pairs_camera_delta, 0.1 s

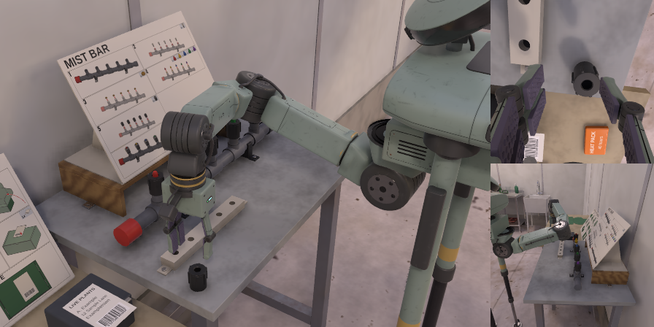R -103 156 1096, -1 85 53, 90 23 -36, 56. Base. Camera 798, 0 -85 -53

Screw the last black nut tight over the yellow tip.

position x=+10 y=+18 z=-14 rotation rx=+0.0 ry=-14.9 rz=-9.2 | base forward=+0 left=+0 turn_left=+0.0
